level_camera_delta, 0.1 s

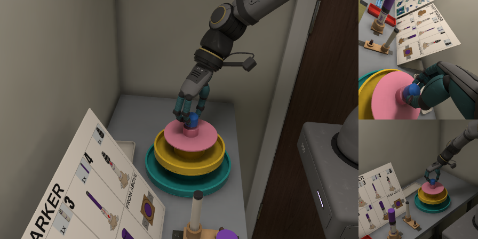R 50 442 632, 0 100 0, -71 0 -70, 23, tips 12 19 104, 18 54 105, 4 55 105. Base. Camera 593, 3 58 81, 100 -5 0

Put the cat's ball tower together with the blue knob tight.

R501503501499565501485t503522494i499488496m500496499 B500500500
